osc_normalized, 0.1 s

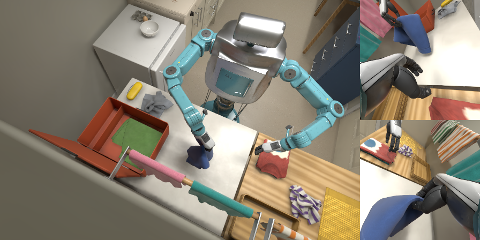R 578 1 273, 0 0 -100, 41 91 0, 3, tips 15 30 125, 21 47 125, 6 49 126. L 432 302 184, 0 0 -100, -58 82 0, 50, tips 15 -14 124, 21 -80 126, 4 -79 125. Base. Camera 918 -1 1278, -38 -17 -91, -43 90 2

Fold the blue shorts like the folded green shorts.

[0.015, 0.001, -0.001, 0.000, 0.005, -0.087, 1.00, 0.000, 0.000, 0.000, 0.000, 0.000, 0.000, 0.000, 0.000, 0.000, 0.000, 0.000, 0.000, 0.000, 0.000, 0.000, -0.05, 0.000, 0.000, 0.000, 0.000, 0.000, 0.000, 0.000, 0.000, 0.000, 0.000, 0.000, 0.000]
